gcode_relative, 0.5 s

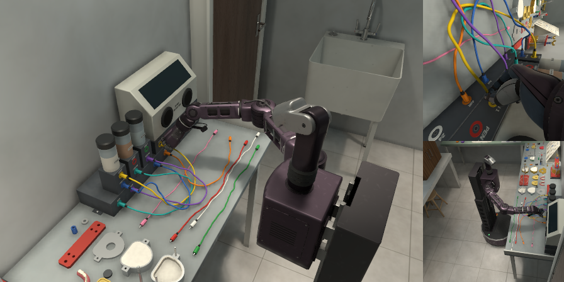R 644 -230 108, 64 -14 -76, -9 96 -26, 0, tips 15 30 105, 14 45 105, 6 36 56, -8 34 51, -17 33 46. Base. Camera -83 630 1012, 41 -67 -62, -85 -52 0

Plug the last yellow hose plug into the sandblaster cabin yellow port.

G91 G1 X2.0 Y0.1 Z0.6
M100 (middle) 0.0 0.6 -2.5
M100 (ring) 0.1 0.5 -2.7
M100 (little) -0.3 1.1 -1.6
